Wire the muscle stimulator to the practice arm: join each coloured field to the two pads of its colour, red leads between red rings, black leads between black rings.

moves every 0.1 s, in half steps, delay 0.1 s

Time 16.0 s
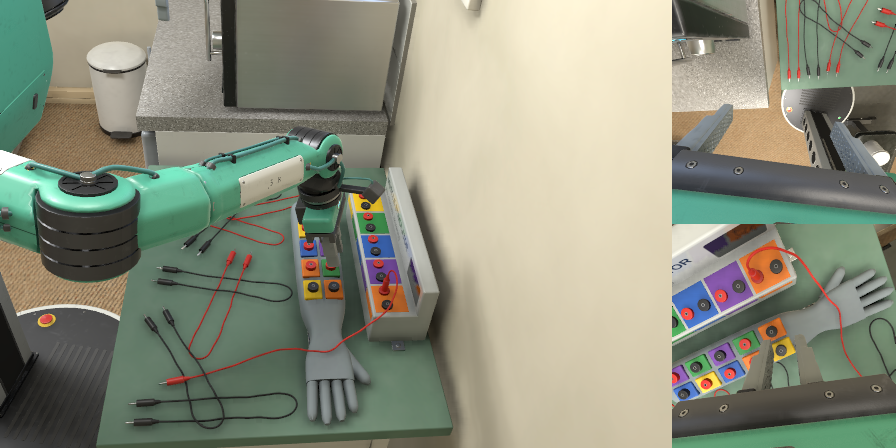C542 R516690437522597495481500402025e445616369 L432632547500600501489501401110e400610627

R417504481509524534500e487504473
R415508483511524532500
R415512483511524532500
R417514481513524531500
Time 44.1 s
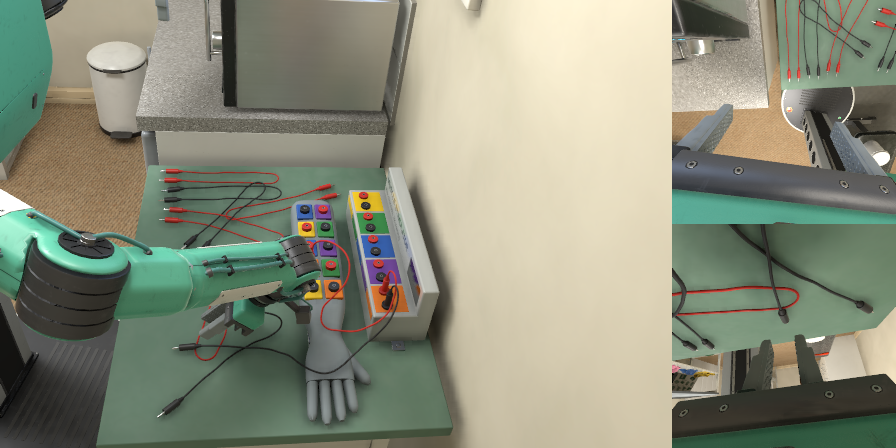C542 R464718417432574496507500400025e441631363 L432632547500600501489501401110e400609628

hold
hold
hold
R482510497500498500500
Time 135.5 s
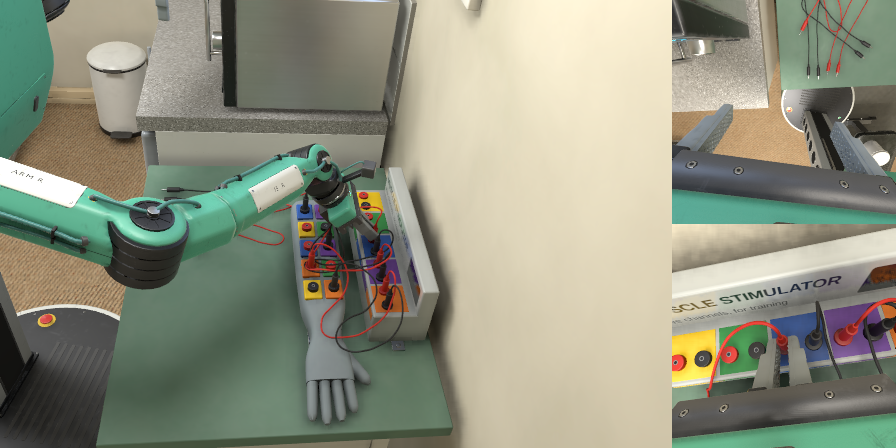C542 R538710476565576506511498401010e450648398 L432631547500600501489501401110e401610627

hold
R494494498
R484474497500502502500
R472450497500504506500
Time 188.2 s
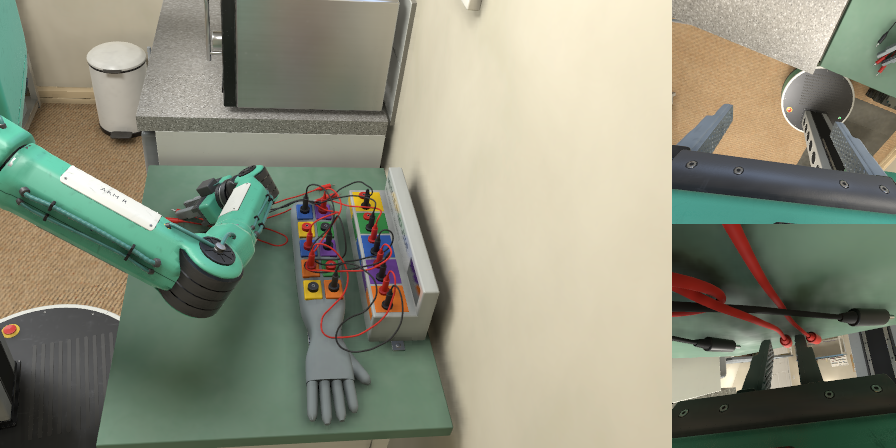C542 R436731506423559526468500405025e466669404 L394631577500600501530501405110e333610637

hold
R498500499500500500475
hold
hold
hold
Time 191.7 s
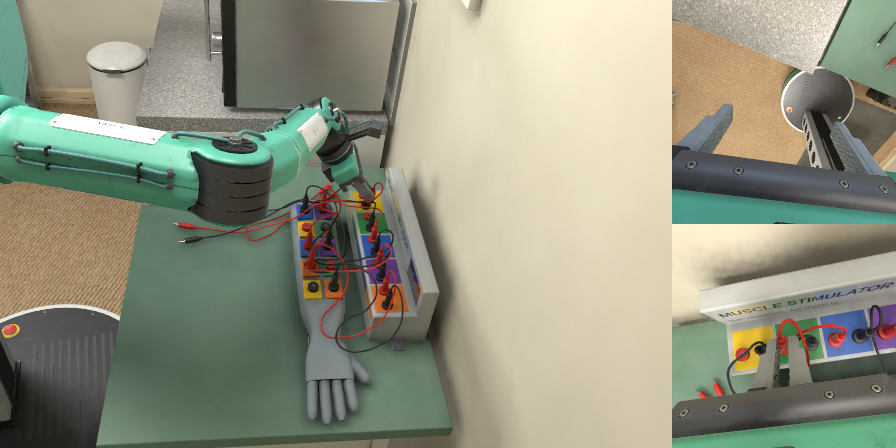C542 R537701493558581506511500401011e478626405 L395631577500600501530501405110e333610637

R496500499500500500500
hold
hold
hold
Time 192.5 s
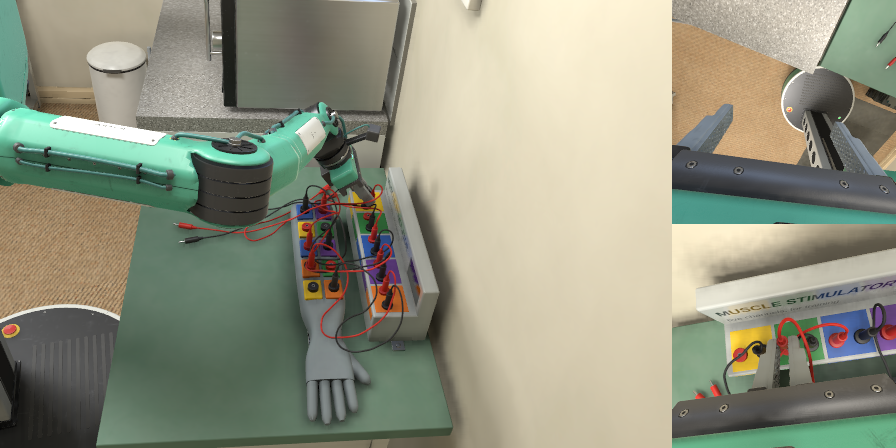C542 R537702493559581507511500401011e478625405 L394632577500600501530501405110e333611637

R518512503
R509528499
R498530495
R488520493
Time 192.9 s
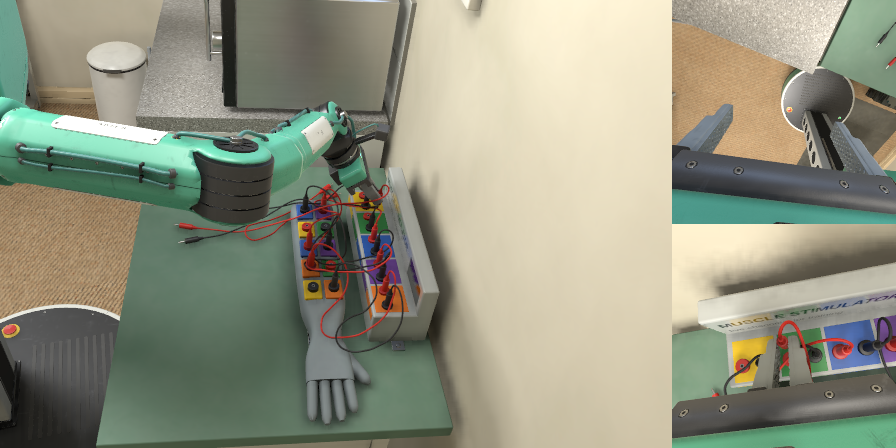C542 R541703494558581507511500401011e478627407 L394631577500600501530501405110e333611637

R471510493e499500493
R461504491
hold
R493500497
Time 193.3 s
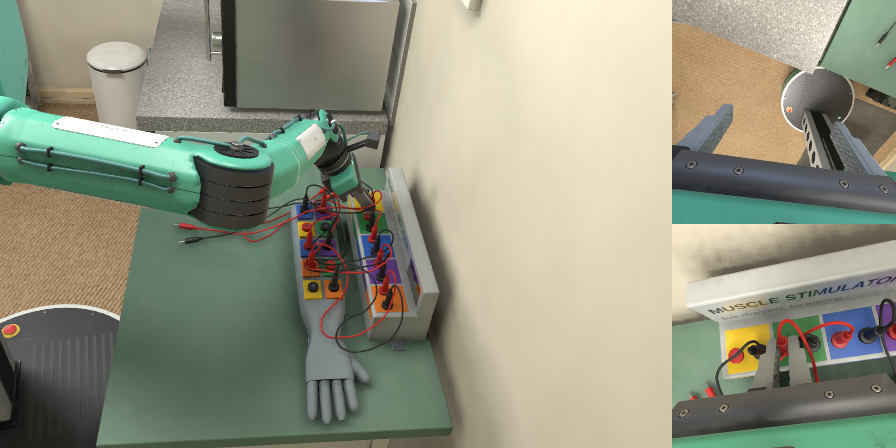C542 R536705493559580507511500401011e478627405 L394631577500600501530501405110e333610637

R506496500
R508496501
hold
hold
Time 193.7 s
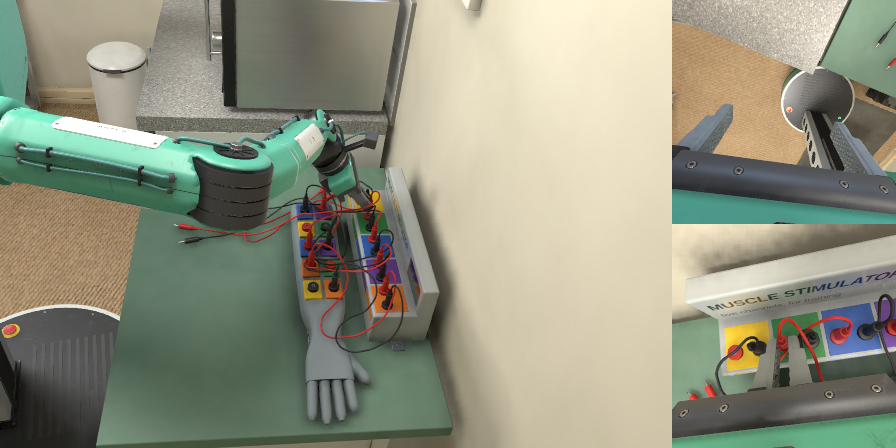C542 R536706493559581507511500401011e478628405 L395632577500600501530501405110e333611637

hold
hold
hold
R498500499497500501500
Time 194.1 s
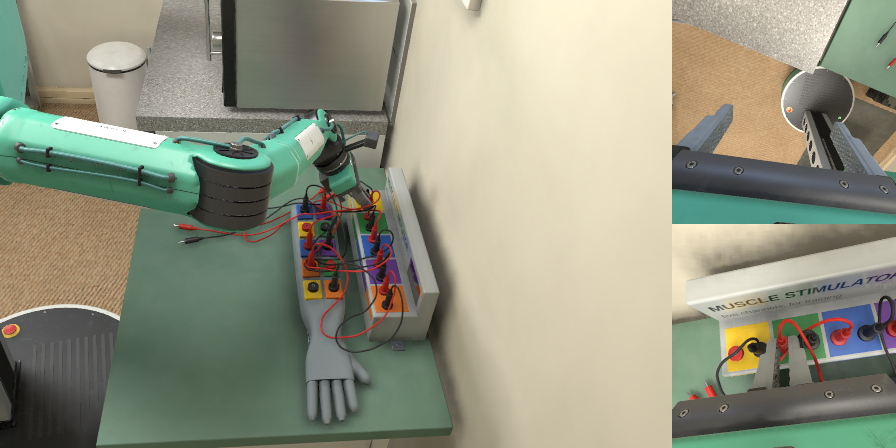C542 R536705493559581507511500401011e478628406 L394631577500600501530501405110e333610637

R498506499
R498512499
R499510497
hold
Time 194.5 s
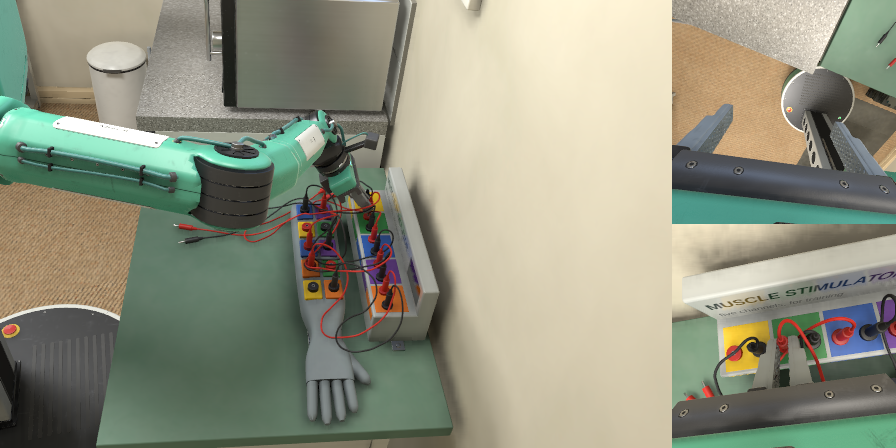C542 R536707493559581506511499401011e478628407 L394631577500600501530501405110e333610637

hold
R497512497
R497522497
R497530497
R495530496
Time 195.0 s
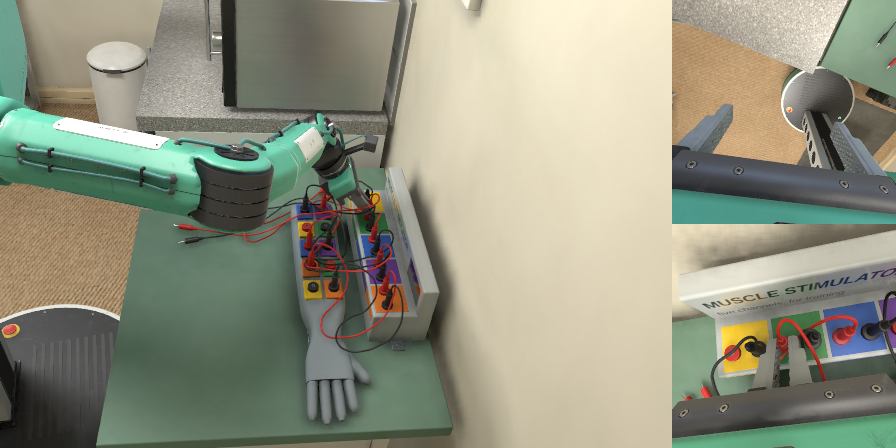C542 R536708493559580506511499401011e478630407 L394631577500600501530501405110e333610637

R497530497
hold
R497510497
R497498497e501492503
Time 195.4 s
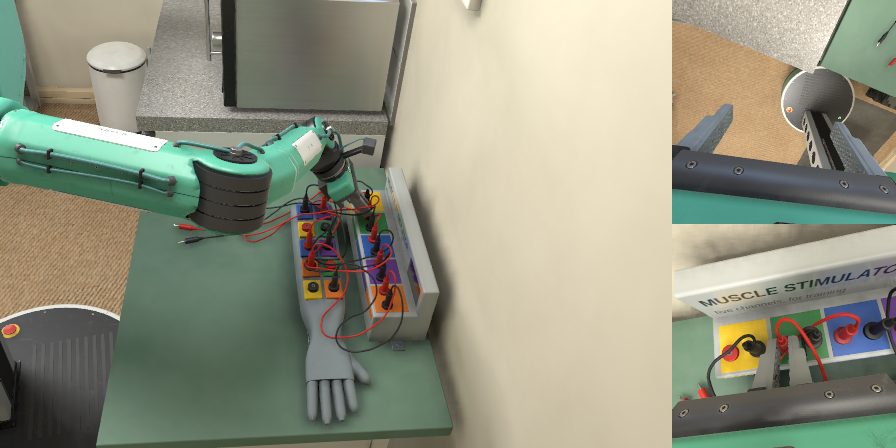C542 R536710493560580506511499401011e478631407 L394631577500600501530501405110e333610637

R497494497
hold
hold
hold
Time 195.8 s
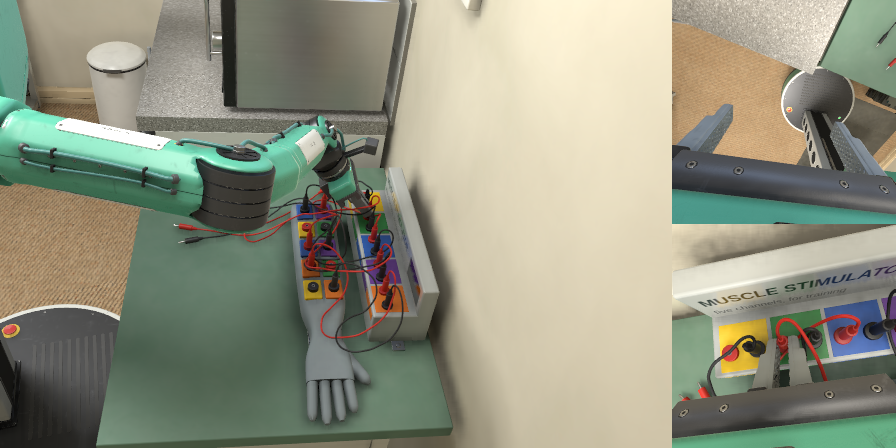C542 R536710493558581506511499401011e478630407 L395632577500600501530501405110e333611637

R496494499500500500514
hold
R497494497
hold
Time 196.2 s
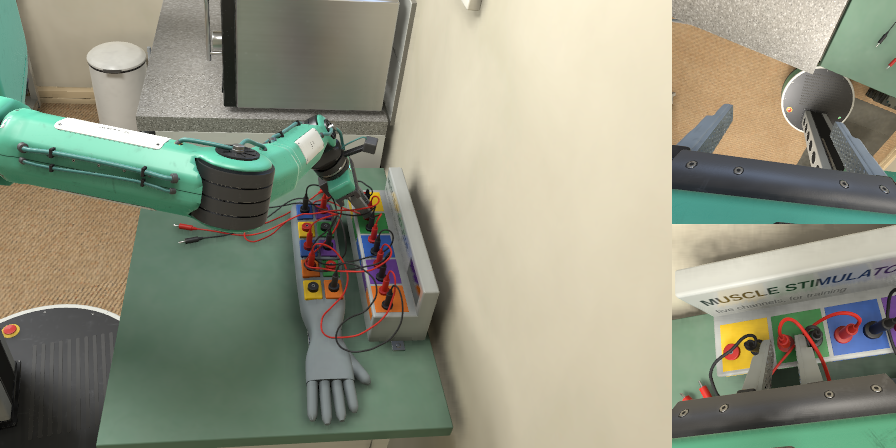C542 R536709493558581506511499401025e478629407 L394631577500600501530501405110e333611637

R497496497
R489476496501500503500
R474450494500500506500
R459434494498496516500
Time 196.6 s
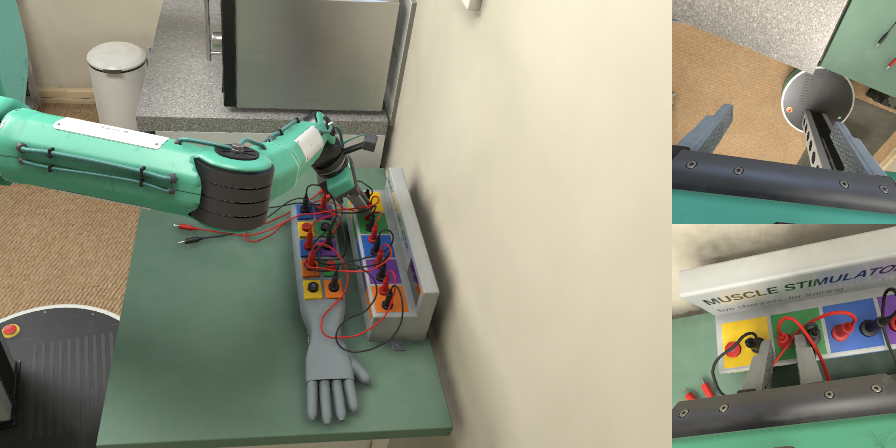C542 R535706493557582506511499401025e478629406 L395632577500600501530501405110e333611637

R444434495497494529500e497454486 Le504498500
R434442493495494535500
R425452494494494536500
R416468495493492538500
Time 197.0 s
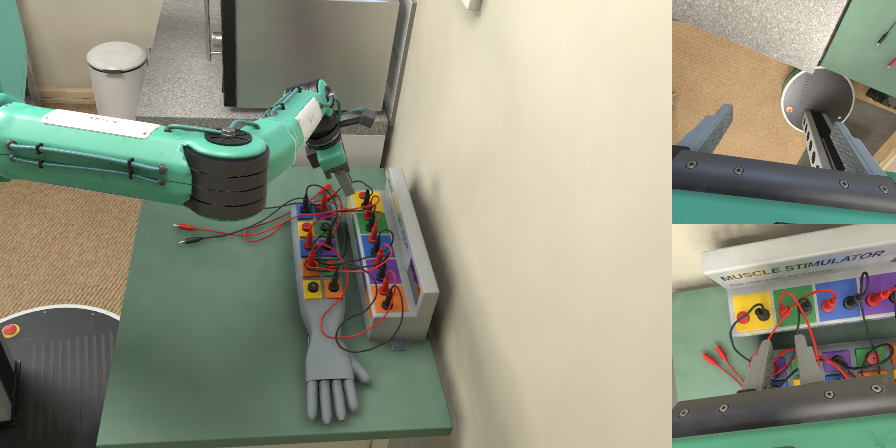C542 R523694492540592505515499401025e477620402 L394631577500600501530501405110e333610637

R412480493493492538500
R410492492493494538500e499496497
R408498493493494538500e500498504
R408504493492494538500
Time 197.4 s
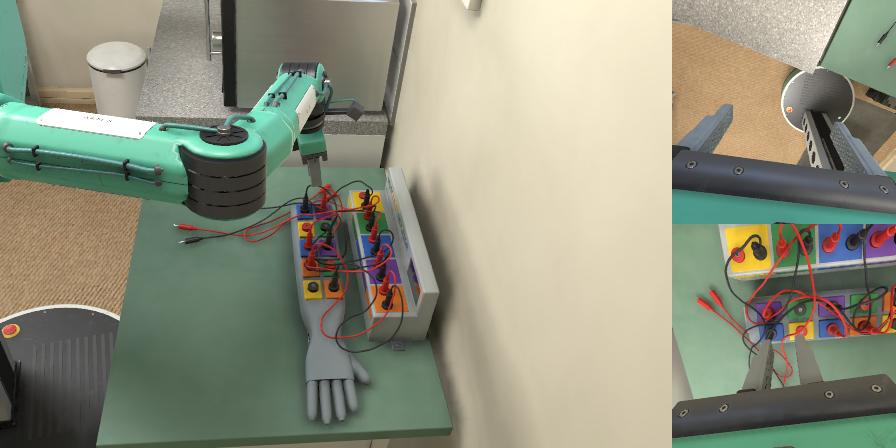C542 R505690491514599503520500402025e477617400 L394632577500600501530501405110e333611637

R408510493492492538500
R410516494492492538500
R412520495492494536500
R412526493490494535500e504528517
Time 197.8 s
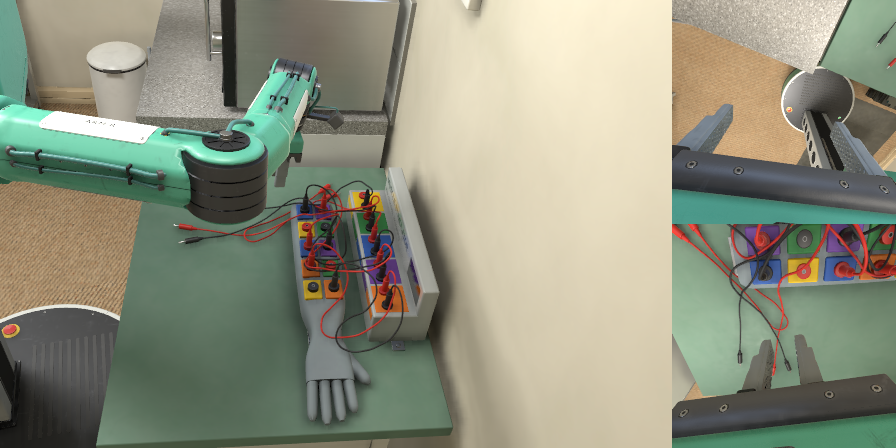C542 R487692490488599497525500403025e477620401 L394631577500600501530501405110e333611637

R414530494490492537500e503530519
R416534495490492537500e503536525
R421540494488494536500
R425546494489494534500
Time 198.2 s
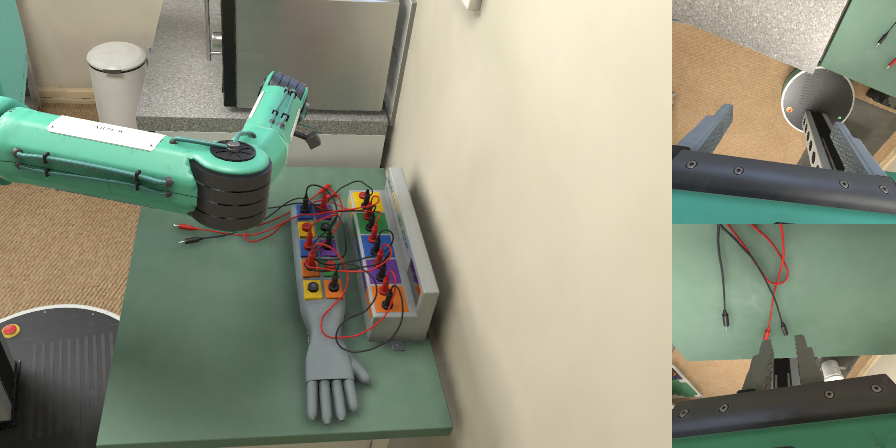C542 R469699489463592488530500405025e478626405 L394631577500600501530501405110e333611637

R429554493489494534500
R439564491489492534500
R451568493489494534500
R466564493491494529500
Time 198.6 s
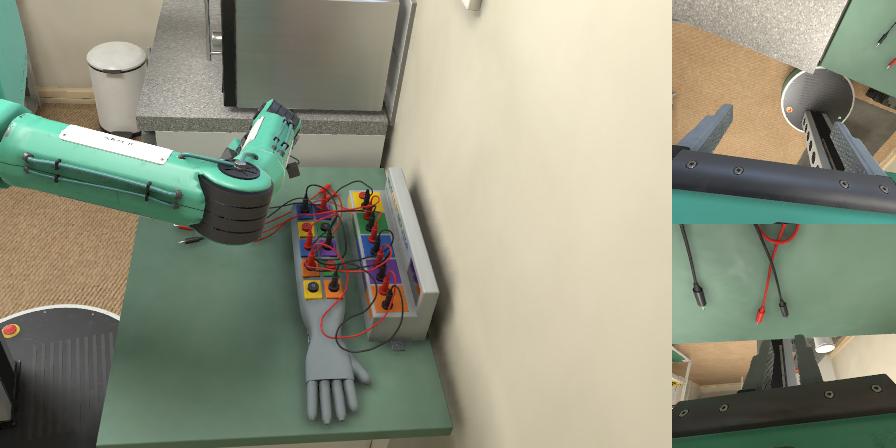C542 R455711488443579478535500406025e477638411 L394632577500600501530501405110e333610637

R481552494494496521500e493542529
R491530494496498511500
hold
hold
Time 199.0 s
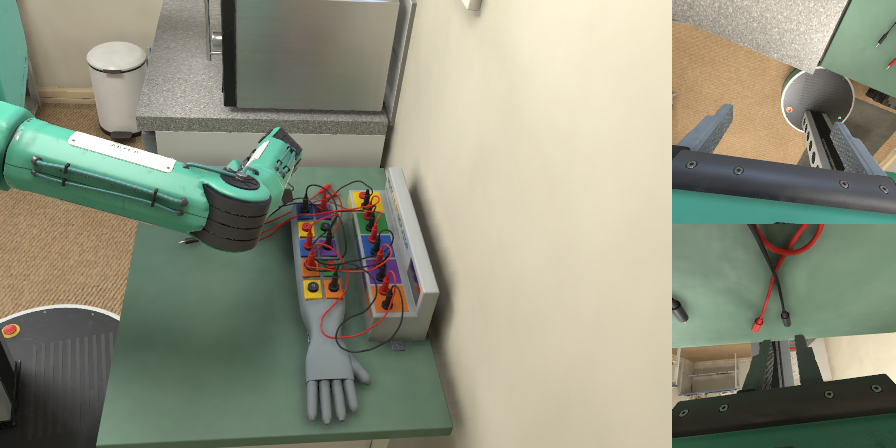C542 R452720488433570474537500407025e476647416 L394632577500600501530501405110e333610637

hold
R487510490
R472522483
R466532478
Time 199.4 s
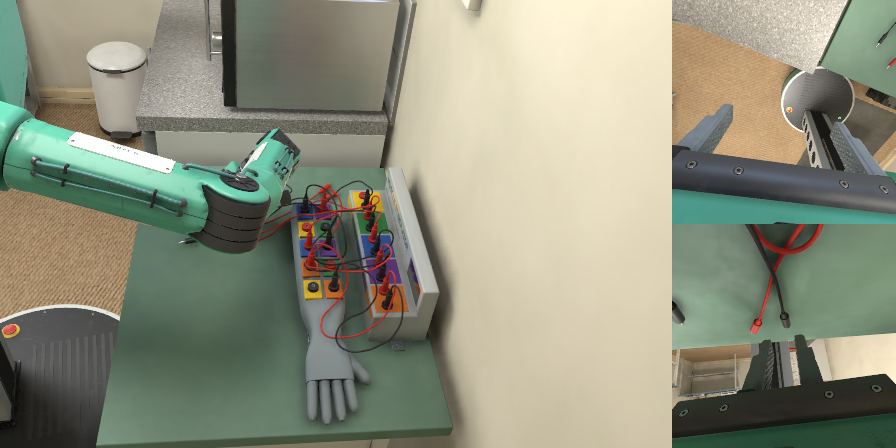C542 R450722487433570473537500407025e476648416 L394632577500600501530501405110e333610637

R470536479
R480536486
R488532493
R494518498
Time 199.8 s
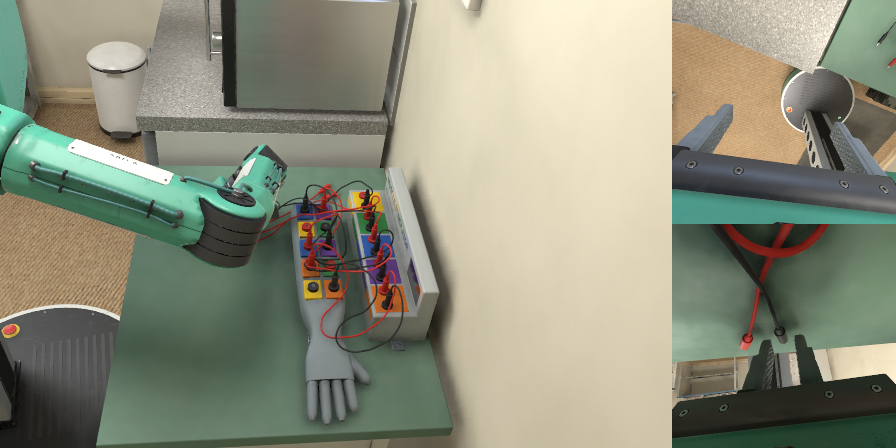C542 R445728483433570473537500407025e474652413 L394631577500600501530501405110e333610637

hold
hold
R499500497502498501475
hold
R498500499500500500500
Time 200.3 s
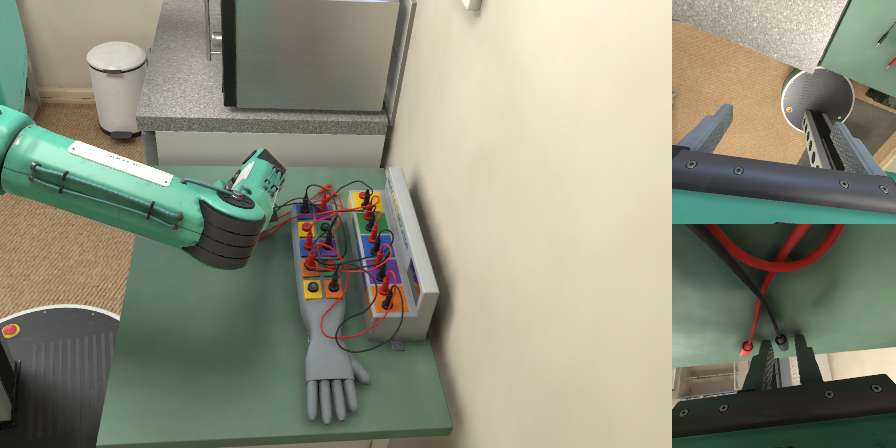C542 R445731483433569473537500407017e474654413 L394631577500600501530501405110e333610637

hold
hold
hold
hold
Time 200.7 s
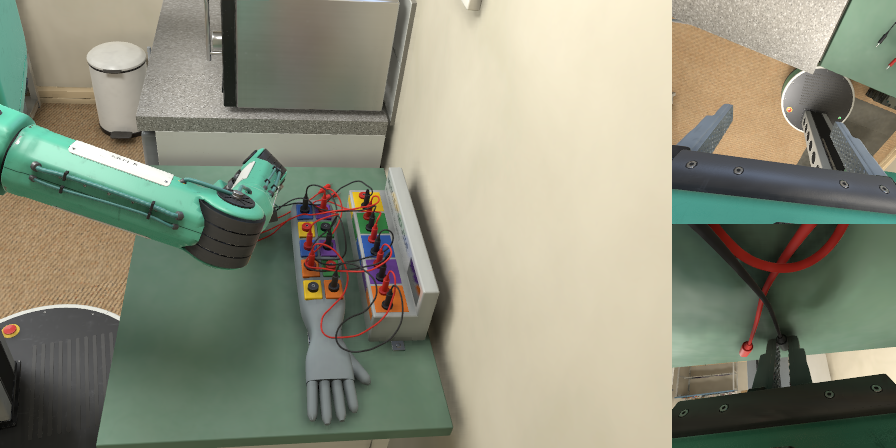C542 R445731483433569473538500407011e474654414 L394632577500600501530501405110e333610637

R501468498504502489500
R505434498509504478500e513444467
R522414498512506470500e515424457
R538418496513508467500e511424457
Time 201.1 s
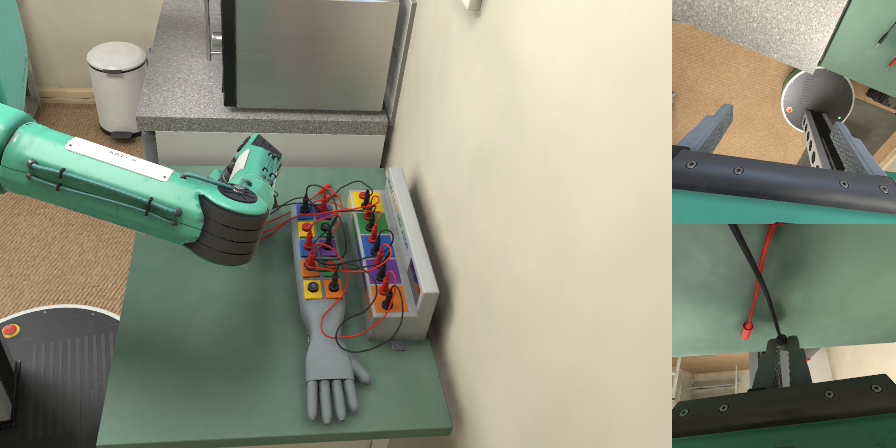C542 R446722483441577477536500407011e475648410 L394632577500600501530501405110e333610637

R555426498514508465500
R565436500512506464500
R571444500512506464500
R574448499513506462500
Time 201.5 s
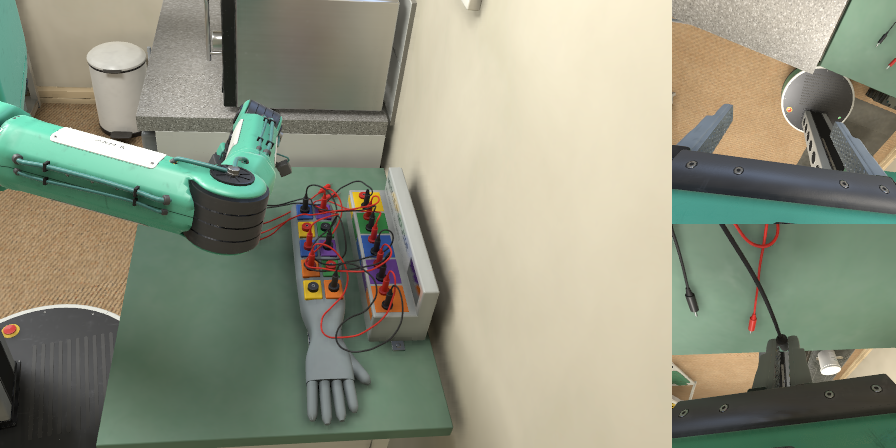C542 R456710483458590486532500405011e477634401 L394631577500600501530501405110e333611637

R574452499511508461500
R574452499511508461500e496454479
R574452499511506461500e494456476
R574454499511506461500e494462478
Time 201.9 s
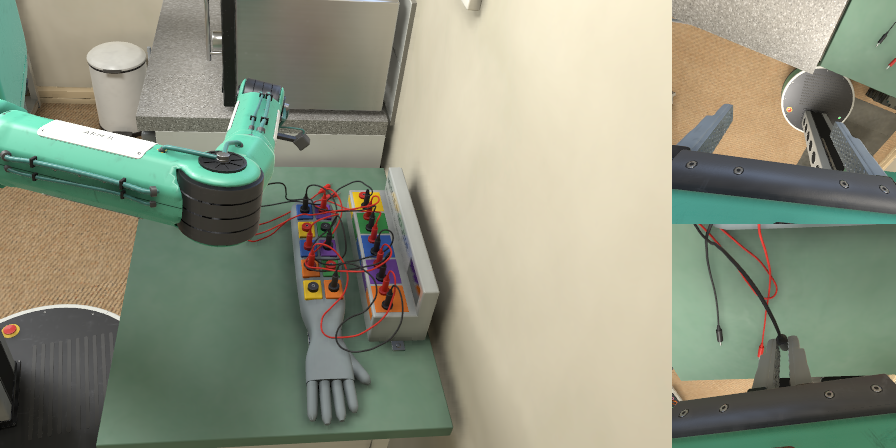C542 R474698484488599497526500403011e476624395 L394631577500600501530501405110e333611637

R573458501509506461500
R575460502509508461500
R575470500508508462500
R578476499509506461500
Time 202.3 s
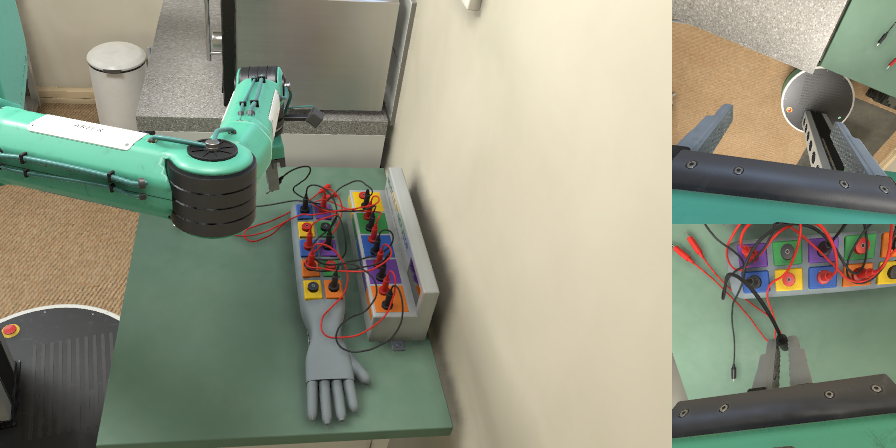C542 R489690484515599503521500402011e475617392 L394631577500600501530501405110e333611637

R577484501509506461500e498492495
R577492501507508460500e501498503
R573512501507508460500e503510508
R564534502507506460500
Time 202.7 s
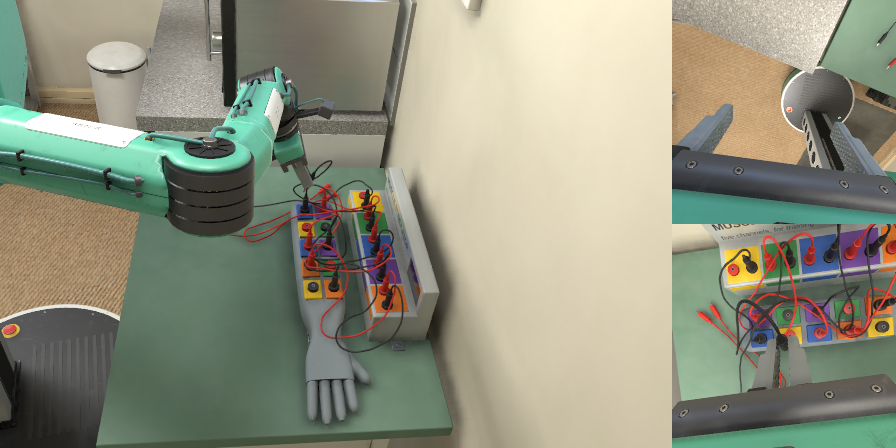C542 R506687485542590507516500401011e474615390 L394631577500600501530501405110e333611637

R545560501507506462500
R524572499506506464500
R505574498503506471500e506558524
R496560499503504482500e504540521
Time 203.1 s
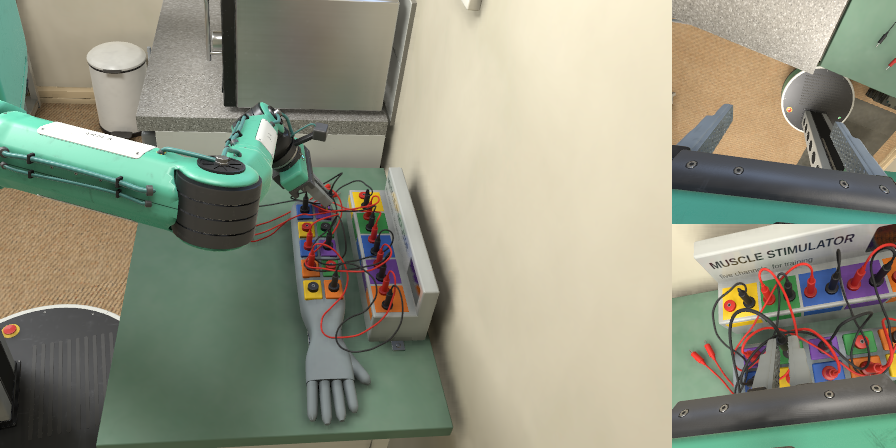C542 R515700485565575508512500401011e475624393 L395631577500600501530501405110e333611637

R494534500e502524512
R497512497501500498500
R499498497
hold
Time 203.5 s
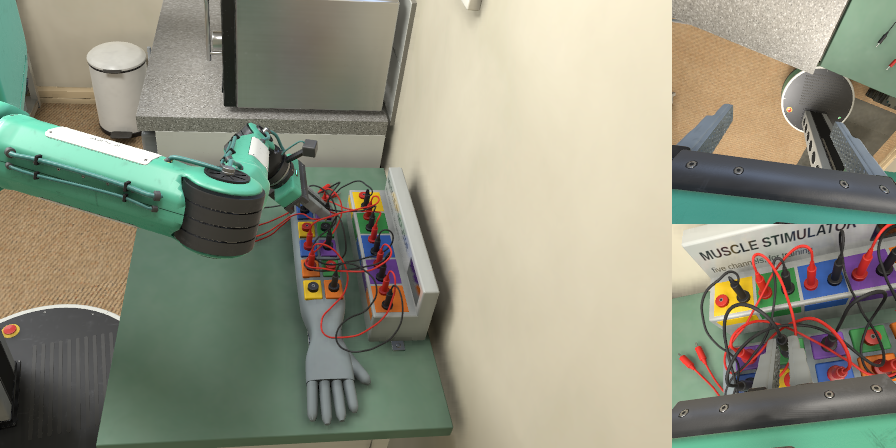C542 R514706485569571508511500401011e475629395 L394631577500600501530501405110e333610637

hold
hold
hold
hold
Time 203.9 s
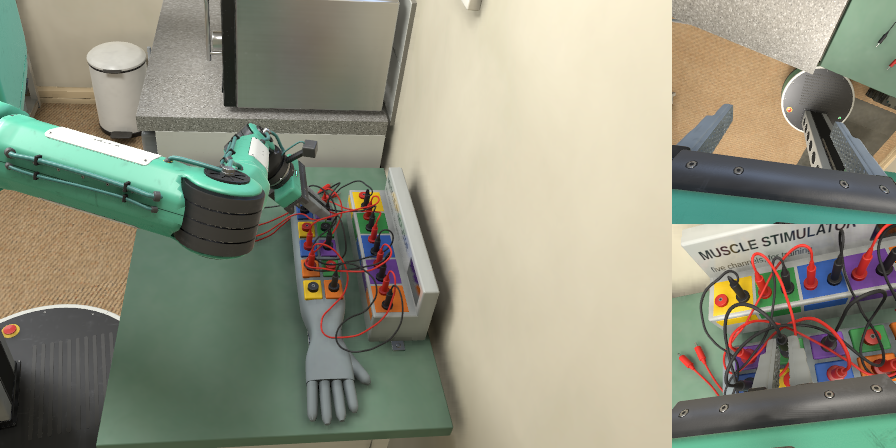C542 R514706485569572508511500401011e475630395 L394631577500600501530501405110e333610637

hold
R499502497
R499508497
R499510497
R498510499
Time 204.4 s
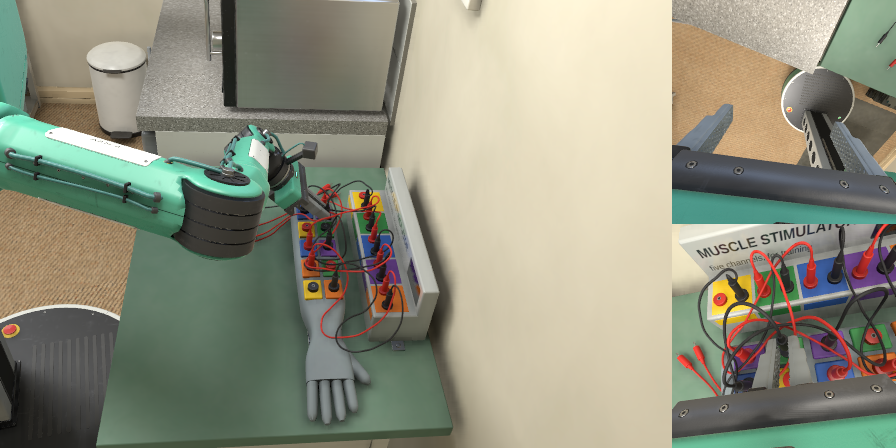C542 R514707485569572508511500401011e475630395 L394631577500600501530501405110e333610637

R498510499
R499512497
R499508497
hold
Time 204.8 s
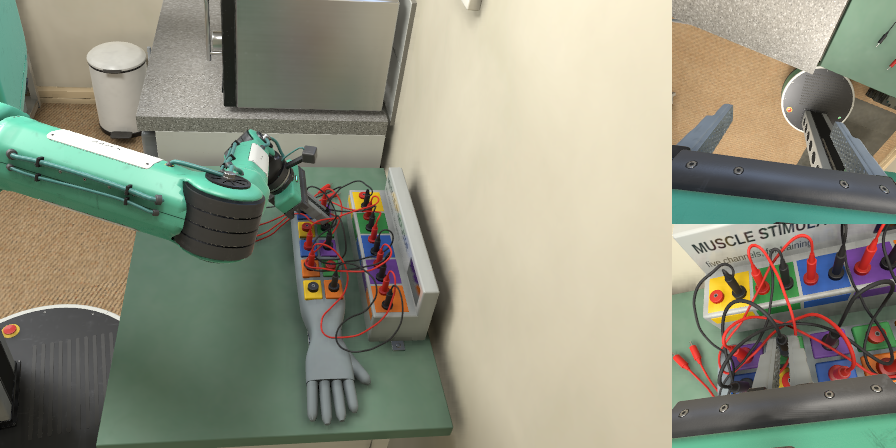C542 R515710485570571508511500401011e475632395 L394631577500600501530501405110e333610637

hold
hold
R498514499
R498524499
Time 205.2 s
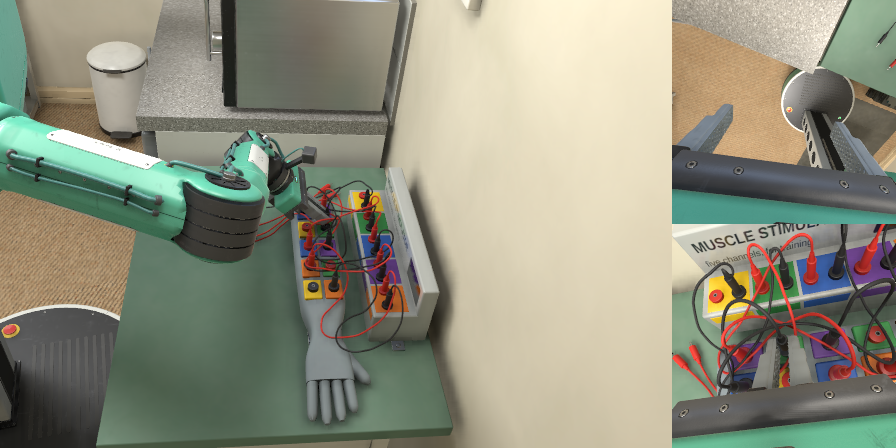C542 R515710485570571508511500401011e475632395 L394631577500600501530501405110e333610637

R496528499
R496530499e501512509
R497532497
R497522497
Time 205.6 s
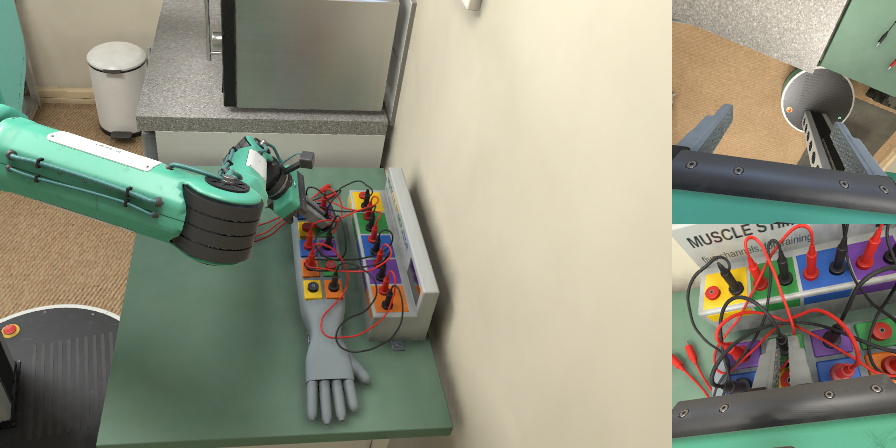C542 R515712485571570508511500401011e475634396 L394631577500600501530501405110e333610637

R497510497
R497498497
R496494499
R496494499
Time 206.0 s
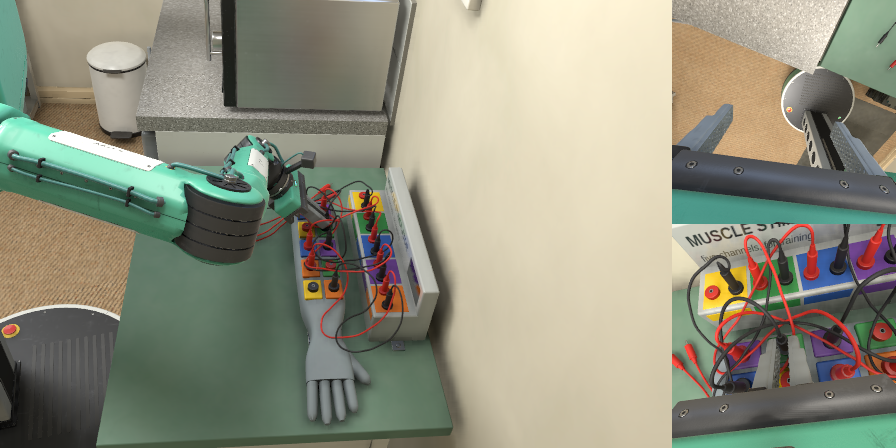C542 R515712485570571508511500401011e475634396 L395632577500600501530501405110e333611637

R496494499500500500500
hold
R496494499500500500514
hold
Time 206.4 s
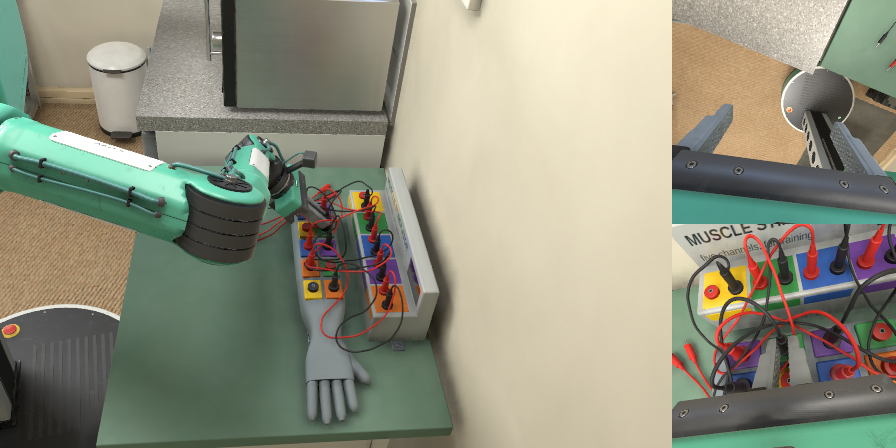C542 R515712485569572508511500401011e475633396 L394631577500600501530501405110e333610637

hold
hold
R499496497
R488480497500498500500
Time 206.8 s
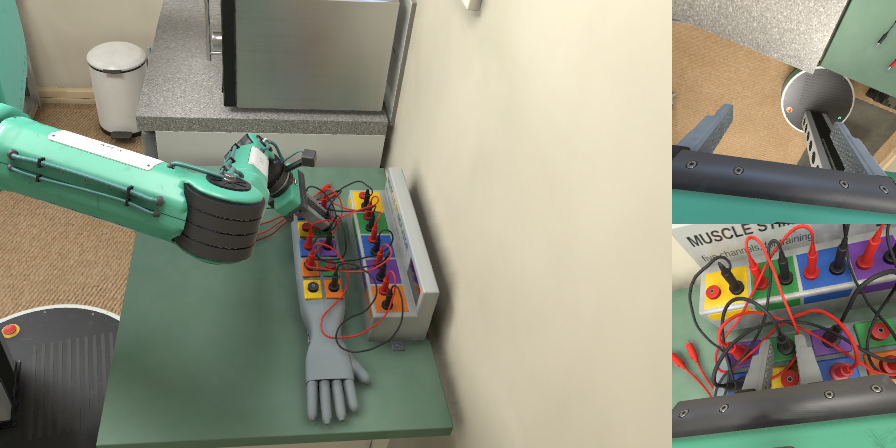C542 R514712485569572508511500401025e475633396 L394631577500600501530501405110e333610637

R476462495499492502500e499472487
R474458496499482508500
R480464496497472514500
R483470500496466516500
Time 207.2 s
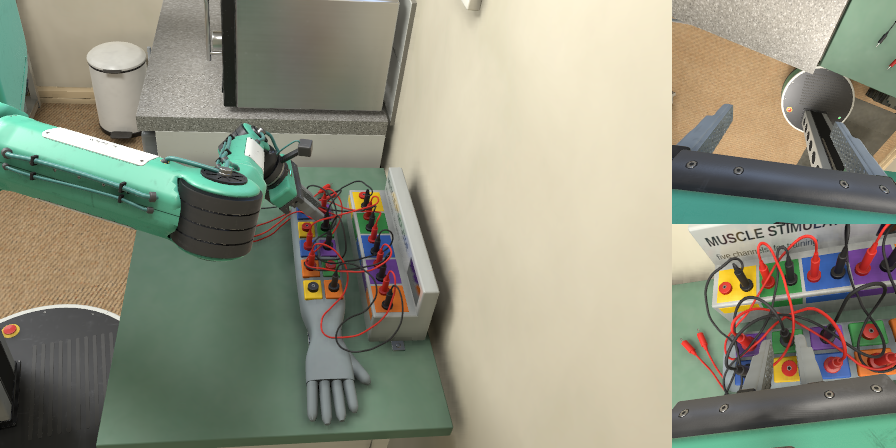C542 R510705485566574513520500402025e475628393 L394631577500600501530501405110e333611637

R485472500496464516500
R483472504494464515500
R484472507494464515500e494458489
R486472509492464514500
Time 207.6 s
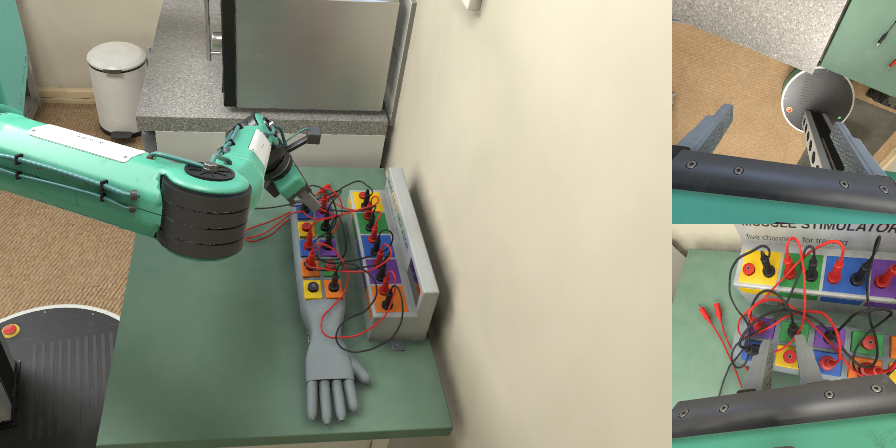C542 R508700485554581524541500409025e473621386 L394631577500600501530501405110e333611637

R487472512490466513500
R488476515490466513500
R490478520490464513500
R491480522489464513500
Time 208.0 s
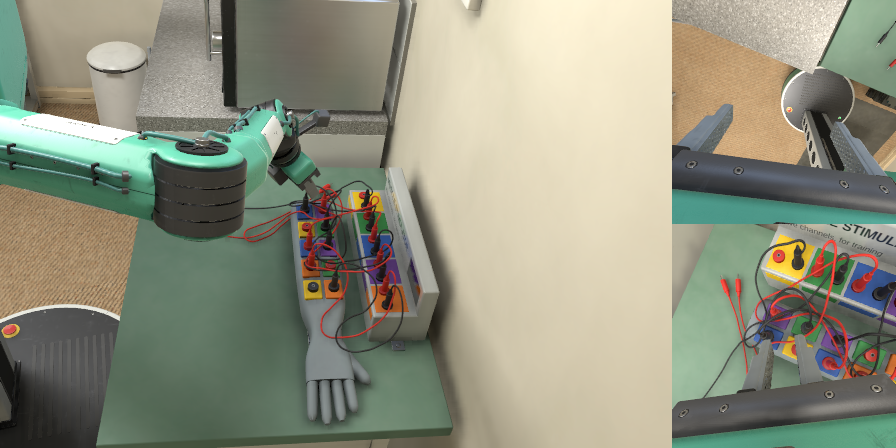C542 R505694489536588531565500424025e472613385 L394631577500600501530501405110e333611637

R494482526487464510500
R496486526486466509500
R498488527486466509500
R500490528486464509500
